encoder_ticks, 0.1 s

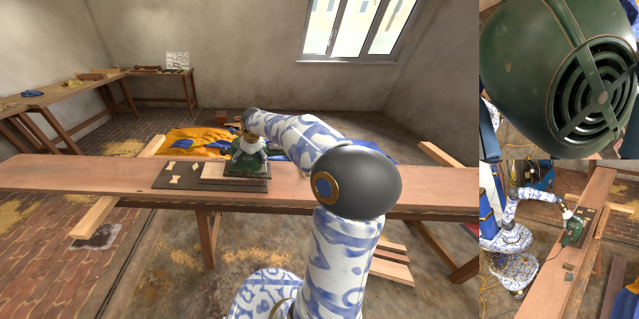R joints 2 14 23 93 -22 47 91, 598 120 228, 49 -2 -87, 41 -88 25, 139, tips 0 -82 145, 75 39 143, -59 32 148. Torso joints 354. Base. Head 1 39. Camera 26 154 660, 77 2 -63, 2 -100 0
2073,2208,2308,3111,1802,2588,3088,139,0,-82,145,75,39,143,-59,32,148,354,0,0,2048,2064,2494

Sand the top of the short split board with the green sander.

2056,2208,2307,3108,1787,2583,3110,125,-3,-45,151,17,5,147,-11,20,144,355,0,0,2047,2062,2494
